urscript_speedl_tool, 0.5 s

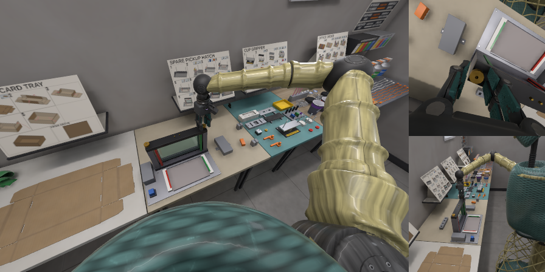R -5 522 556, 0 100 -1, -82 0 -57, 39. Base. Head -11 48. Camera 763, 0 75 67, 100 0 0

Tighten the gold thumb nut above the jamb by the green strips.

speedl(in_tool([0.000, 0.000, -0.001, 0.00, -0.01, 1.49]), a=5)
rq_move(220)
set_base([0.000, 0.000, 0.000])
set_head([0.00, 0.00])
